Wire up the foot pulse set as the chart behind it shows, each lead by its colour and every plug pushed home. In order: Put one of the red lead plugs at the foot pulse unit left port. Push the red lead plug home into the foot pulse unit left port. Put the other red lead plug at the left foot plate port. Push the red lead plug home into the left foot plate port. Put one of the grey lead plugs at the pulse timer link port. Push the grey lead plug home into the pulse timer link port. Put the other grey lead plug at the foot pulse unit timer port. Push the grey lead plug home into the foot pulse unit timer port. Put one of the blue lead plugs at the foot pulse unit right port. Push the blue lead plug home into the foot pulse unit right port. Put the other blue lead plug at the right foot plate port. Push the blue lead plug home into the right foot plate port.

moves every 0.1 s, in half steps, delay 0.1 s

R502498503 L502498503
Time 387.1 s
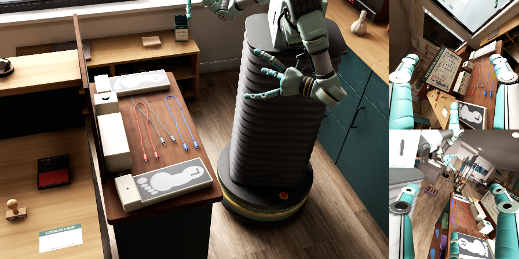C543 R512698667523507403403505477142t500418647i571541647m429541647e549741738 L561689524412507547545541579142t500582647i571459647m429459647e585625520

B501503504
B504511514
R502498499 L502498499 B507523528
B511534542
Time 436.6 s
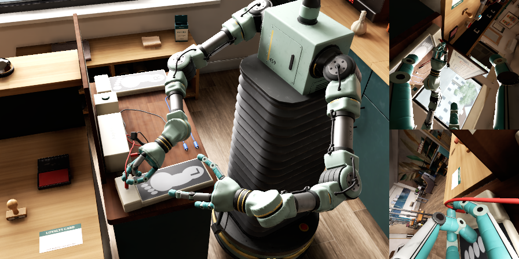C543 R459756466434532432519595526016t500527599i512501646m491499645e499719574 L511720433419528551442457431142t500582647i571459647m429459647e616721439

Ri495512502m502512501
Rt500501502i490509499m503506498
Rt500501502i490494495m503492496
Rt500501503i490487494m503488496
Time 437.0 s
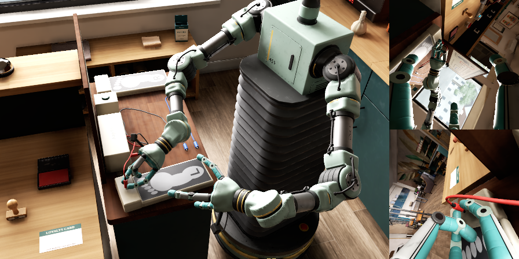C543 R458759466434533432519594527027t500528600i514513650m489514649e500719574 L510721433419528551441458431142t500582647i571459647m429459647e616721439

Ri492490495m504491497
Ri494498498m506500498
R501496504i494501498
Rm507502498
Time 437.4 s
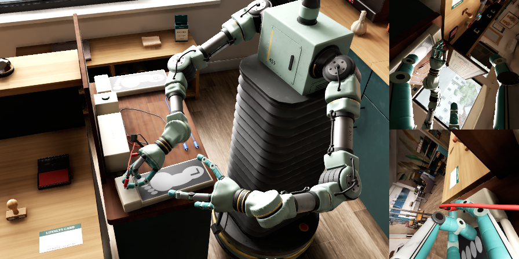C543 R459759466434533432520594527020t500529603i511503647m487504648e499720574 L510721433419528551442457431142t500582647i571459647m429459647e617721439

R501498504
R501498504
hold
hold
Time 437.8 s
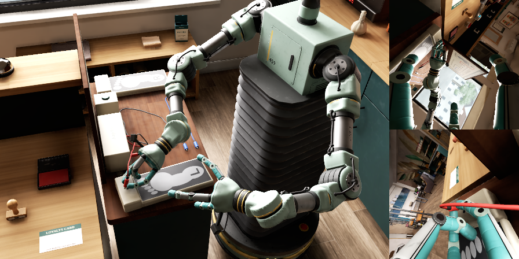C543 R458759466434533432520594527021t500529603i511505648m487506648e499720574 L510721433419528551442458431142t500582647i571459647m429459647e617721439

hold
hold
hold
hold
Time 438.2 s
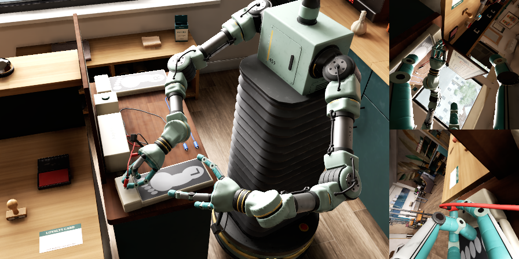C543 R458759466434533432520594527021t500529603i511505648m487506648e499720574 L510721433419528551442458431142t500582647i571459647m429459647e617721439

hold
hold
hold
hold
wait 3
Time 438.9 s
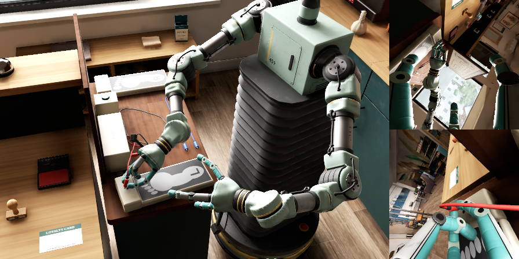C543 R458759466434533432520594527021t500529603i511505648m487506648e499720574 L510721433419528551442458431142t500582647i571459647m429459647e617721439

hold
hold
hold
hold
hold
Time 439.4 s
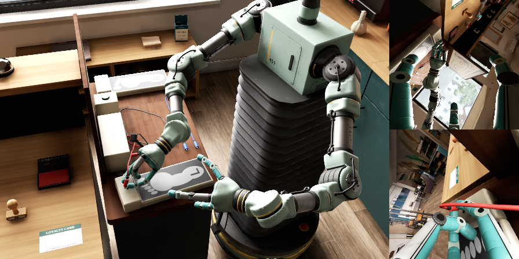C543 R458759466434533432520594527021t500529603i511505648m487506648e499720574 L510721433419528551442458431142t500582647i571459647m429459647e617721439

hold
hold
hold
hold
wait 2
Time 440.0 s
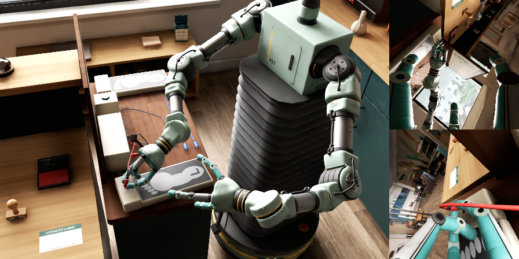C543 R458759466434533432520594527021t500529603i511505648m487506648e499720574 L510721433419528551442458431142t500582647i571459647m429459647e617721439

hold
hold
hold
hold
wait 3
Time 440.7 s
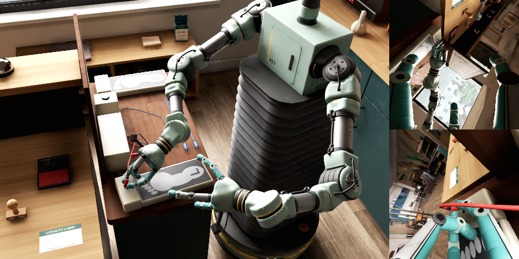C543 R458759466434533432520594527021t500529603i511505648m487506648e499720574 L510721433419528551442458431142t500582647i571459647m429459647e617721439

hold
hold
hold
hold
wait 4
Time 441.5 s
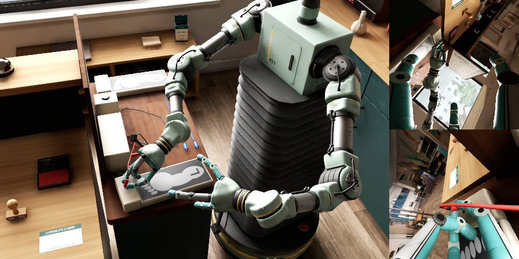C543 R458759466434533432520594527021t500529603i511505648m487506648e499720574 L510721433419528551442458431142t500582647i571459647m429459647e617721439

hold
hold
hold
hold
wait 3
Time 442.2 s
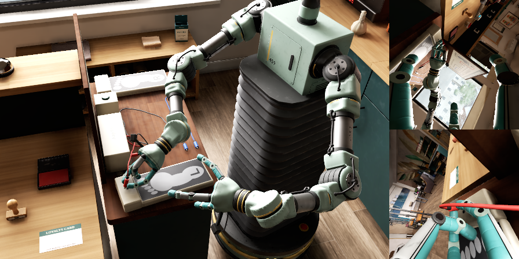C543 R458759466434533432520594527021t500529603i511505648m487506648e499720574 L510721433419528551442458431142t500582647i571459647m429459647e617721439

hold
hold
hold
hold
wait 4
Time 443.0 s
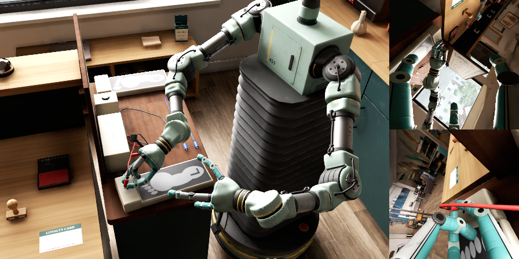C543 R458759466434533432520594527021t500529603i511505648m488506648e499720574 L510721433419528551442458431142t500582647i571459647m429459647e617721439

hold
hold
hold
hold
hold
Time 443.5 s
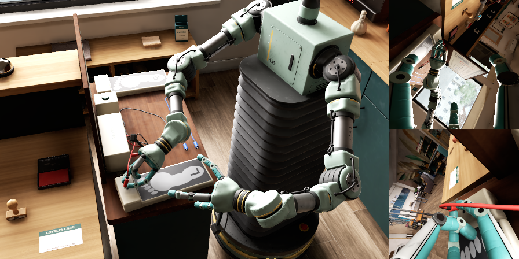C543 R458759466434533432520594527021t500529603i511505648m488506648e499720574 L510721433419528551442458431142t500582647i571459647m429459647e617721439

hold
hold
hold
hold
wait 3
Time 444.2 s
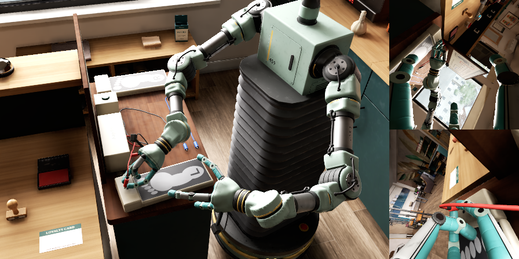C543 R458759466434533432520594527021t500529603i511505648m488506648e499720574 L510721433419528551442458431142t500582647i571459647m429459647e617721439

hold
hold
hold
hold
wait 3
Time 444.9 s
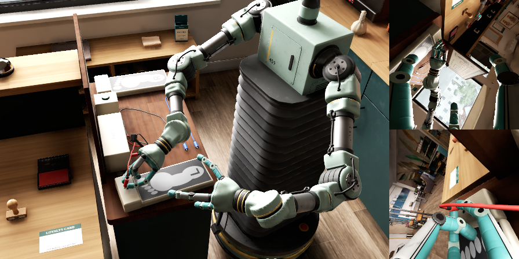C543 R458759466434533432520594527021t500529603i511505648m488506648e499720574 L510721433419528551442458431142t500582647i571459647m429459647e617721439

hold
hold
hold
hold
Rt500499497i491496495m509496496
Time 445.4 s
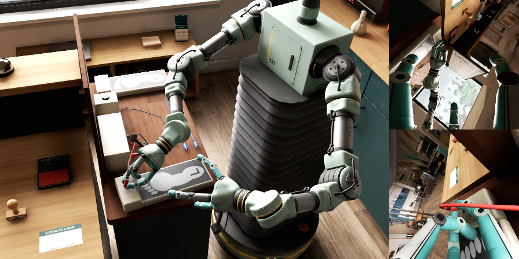C543 R458759466434533432520594527021t500529603i511505648m488506648e499720574 L510721433419528551442458431142t500582647i571459647m429459647e617721439

Ri487494492m514493492
hold
Ri488497494m514496493
Rt500500501m513499494
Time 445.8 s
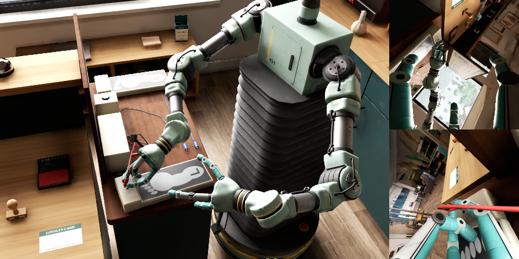C543 R458759466434533432520594527018t500528600i511502646m488502647e499720574 L510721433419528551442458431142t500582647i571459647m429459647e617721439

hold
Rt500501502
hold
hold
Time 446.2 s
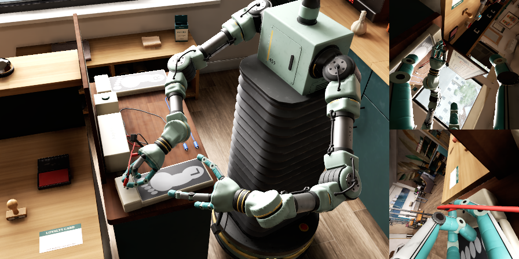C543 R458759466434533432520594527018t500528601i511502646m488503647e499720574 L510721433419528551442458431142t500582647i571459647m429459647e617721439

hold
hold
hold
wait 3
R501496502504500495500
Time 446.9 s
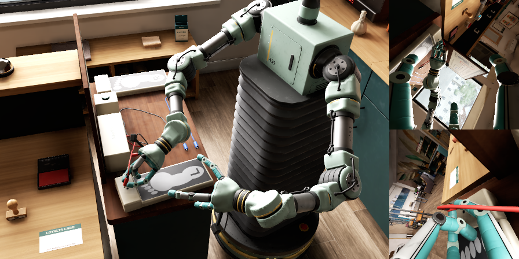C543 R458759466434533432520594527018t500529602i511502646m488503647e499720574 L510721433419528551442458431142t500582647i571459647m429459647e617721439

R501494502510500490500
R503490500518500481500
R503490500526500475500
R503486500532500469500
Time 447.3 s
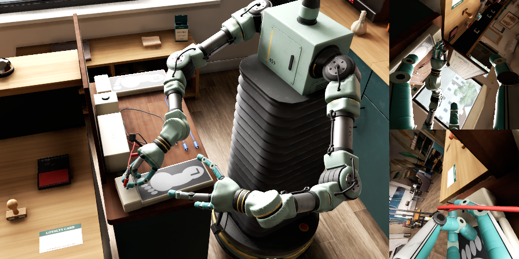C543 R458759466436540434525591532018t500529602i511502646m488503647e499717574 L510721433419528551442458431142t500582647i571459647m429459647e617721439

R503486500535500467500
R504486499535498467500
R503486500532498469500
R503488500525500474500
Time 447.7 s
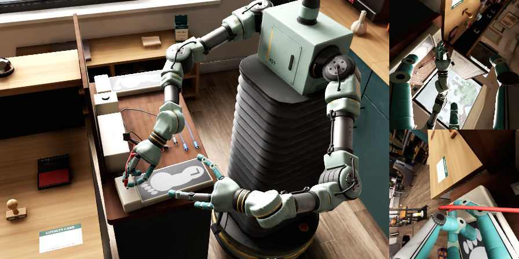C543 R458758466445561444539579547018t500529602i511502646m488503647e498706569 L510721433419528551442458431142t500582647i571459647m429459647e617721439

R504490502519500478500
R504492502512500486500
hold
hold
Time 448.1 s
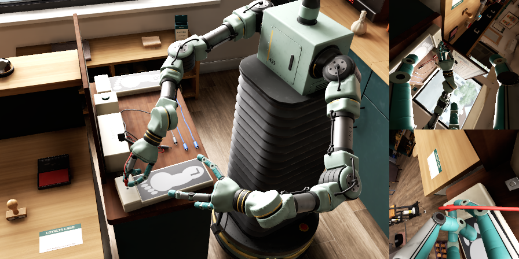C543 R459757466452572450547569555018t500529602i511502646m488503647e499700564 L510721433419528551442458431142t500582647i571459647m429459647e617721439

hold
hold
hold
R504500505503500498500
R505502506505500496500
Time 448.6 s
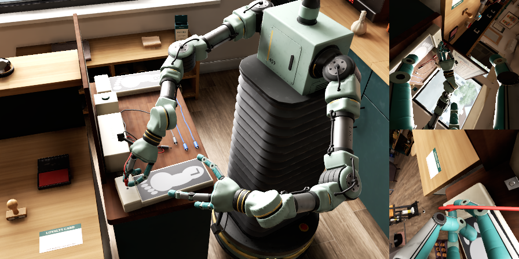C543 R459757466453573451548568556018t500529602i511502646m488503647e500699563 L510721433419528551442458431142t500582647i571459647m429459647e617721439

R505506506
R502508506
R502510506
R501510504
